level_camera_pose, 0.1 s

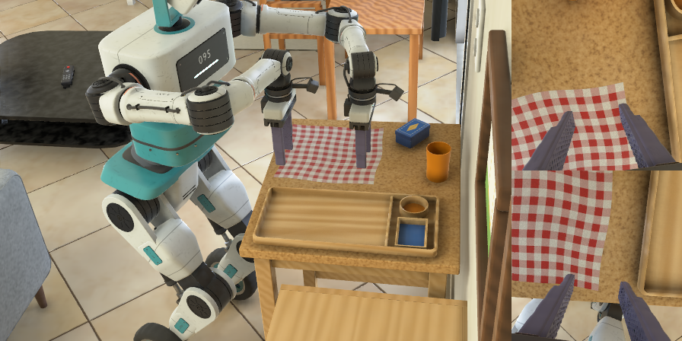R -34 1046 1529, -1 100 0, -30 0 -95, 60. L 167 1069 1519, -1 100 0, -27 0 -96, 60. Base. Camera 1125, -6 58 81, 99 10 0
R491762632499600500470500405060 L542767630499600500473500404060 B500500500

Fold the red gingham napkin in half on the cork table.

R492770638500600500473500404060 L542772629500600499474499404060
